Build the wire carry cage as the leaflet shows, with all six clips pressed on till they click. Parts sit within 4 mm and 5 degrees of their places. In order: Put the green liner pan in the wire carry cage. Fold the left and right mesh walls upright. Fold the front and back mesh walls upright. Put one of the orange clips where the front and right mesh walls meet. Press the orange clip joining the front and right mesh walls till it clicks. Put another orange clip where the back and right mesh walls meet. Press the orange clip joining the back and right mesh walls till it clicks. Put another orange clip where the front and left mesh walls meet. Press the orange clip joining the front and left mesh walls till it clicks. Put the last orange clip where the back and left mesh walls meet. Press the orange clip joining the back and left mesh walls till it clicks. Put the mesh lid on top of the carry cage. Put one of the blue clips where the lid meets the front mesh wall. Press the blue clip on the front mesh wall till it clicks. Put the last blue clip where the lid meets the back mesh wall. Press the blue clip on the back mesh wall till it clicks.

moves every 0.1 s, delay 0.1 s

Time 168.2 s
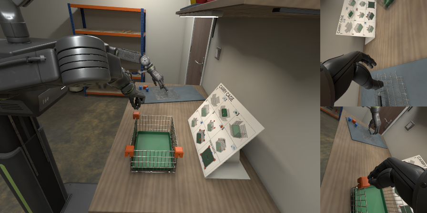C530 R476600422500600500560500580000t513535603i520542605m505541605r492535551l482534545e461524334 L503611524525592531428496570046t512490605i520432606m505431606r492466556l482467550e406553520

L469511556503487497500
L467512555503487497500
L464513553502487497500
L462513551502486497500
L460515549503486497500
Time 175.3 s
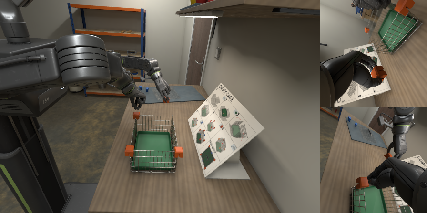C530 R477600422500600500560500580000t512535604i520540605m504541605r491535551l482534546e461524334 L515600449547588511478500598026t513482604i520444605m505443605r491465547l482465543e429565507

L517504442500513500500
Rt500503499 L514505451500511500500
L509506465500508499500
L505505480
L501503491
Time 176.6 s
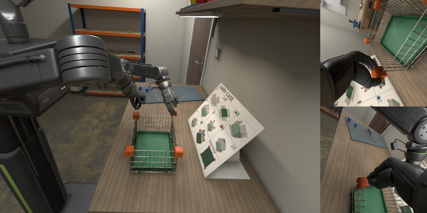C530 R477600422500600500560500580000t512534604i520540605m505541605r491535551l482534546e461524334 L523603423549587501497500600026t513482604i520444605m505443605r491465547l482465543e445571491

Rm500499500
L497499499
hold
hold
L499499499
hold
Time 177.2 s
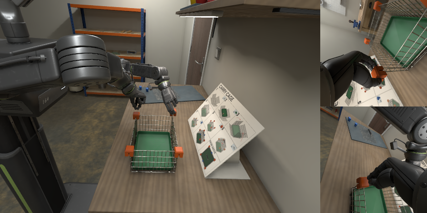C530 R477600422500600500560500580000t512535604i520540605m505541605r491535551l482534546e461524334 L522603423549587501497500600026t513482604i520444605m505443605r491465547l482465543e444571491

L499501497499499499500e501499500
L498504496498499498500
Ri500501500 L498509497
L498513498t501488498i499506499m500505499r500499500
L499512499500500499500t500496499i500502499m500502499
L499508499t500501500i500499500m500499500r500501500
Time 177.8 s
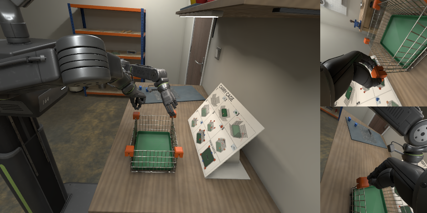C530 R477600422500600500560500580000t512535604i520540605m505541605r491535551l482534546e461524334 L522606423550587500496502600026t513482604i520443605m505443605r491465547l482465543e444571492

Lt500501500r500501500
L499497499t500501500i500498500m500498500
L499489499t500502500i500497500m500498500
R500499499 L498481501500499500500t500499500i500501500m500501500
R510499500 L497481516499495500500t500498500i500499500m500499500r500500501l500500501
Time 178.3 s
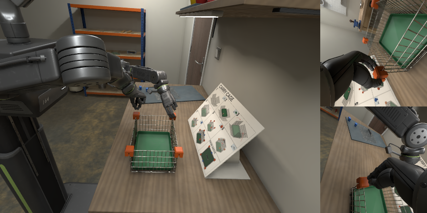C530 R477600422500600500560500580000t512535604i520540605m505541605r491535551l482534546e461524334 L522607423551586500496502600031t512484604i520441605m505441605r491465547l482465543e444572492

R523499500 L496485535498490499500t500497500r500501503l500501503
R539499501e503509502 L495492550497484498500m500499500r500499504
R551499502e505519502 L495497557496481498500t500498500r500501505l501502504
R558499502 L495502559495479498500l500500503
R560500501 L495504558495479498500r500500502
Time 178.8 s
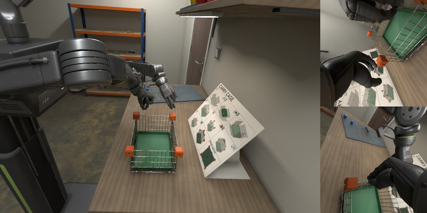C530 R489600422500600500559500580000t512535604i520540605m505541605r491535551l482534546e462526335 L521601438551586506480505598029t512482604i520440605m505440605r492465551l482466546e436569501

R561499500 L495505557496479498500r500500502l500500501
R560499500 L495504557496479498500l500500501
R553499501 L495505557496479498500r500500502
R542499500 L495506558495479498500l500500501
R527499500 L495506558495478498500r500500501
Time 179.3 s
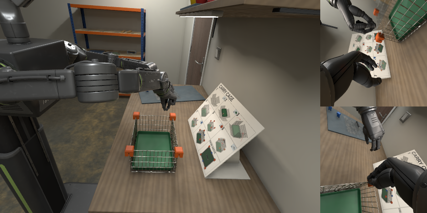C530 R515600423499600500559501580000t512535604i520540605m505541605r491535551l482534546e464538341 L520603464550585516450513586028t512481604i520440605m505440605r492466554l482466549e422566511

R514499499 L495507557496478498500
R505499499 L495507557496479498500
L495507557496479498500
Rt500502499i500501500 L495507557496479498500
L495508557496478498500
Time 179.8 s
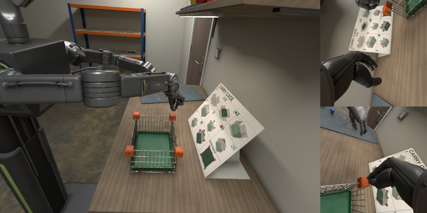C530 R523600423500600500560500580000t512535604i520540605m505541605r491535551l482534546e464542345 L519607490546585525426521564028t512481604i520440605m505440605r492466555l481467549e412563517

L496509557496478497500
Rt500503499 L496509557496478497500e495500501
L496509557496479498500e498501500
L496509557496479498500e501503499
L496510557496479498500
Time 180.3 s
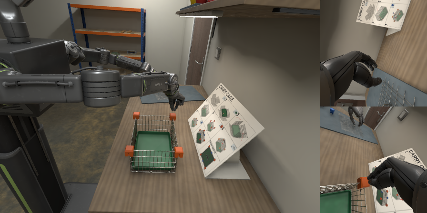C530 R523600423500600500560500580000t512534604i520540605m505541605r491535551l482534546e464542345 L517611516539586533410527535028t512481604i520440605m505440605r492466555l481467549e407562518

L496511557496478498500
L496513557496478498500
L497513555496478498500
L497514547497482498500
L498513536498486499500
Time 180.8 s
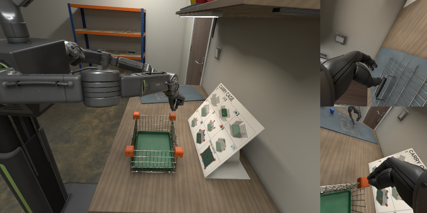C530 R523600423500600500560500580000t512534604i520540605m505541605r491535551l482534546e464542345 L516617542530588537405531503028t512481604i520440605m505440605r492466555l482467549e409566516

L499509522499491499500
L500505511
L500502503
L499500500
Ri501502500
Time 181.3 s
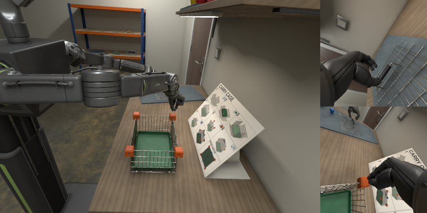C530 R523600423500600500560500580000t512534604i520540605m505541605r491535551l482534546e464542345 L516621553526588539406532490028t512481604i520440605m505440605r492466555l482467549e413569514

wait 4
L498499497
hold
hold
L499498498
hold
Ri500501500
R499500499 L499499499
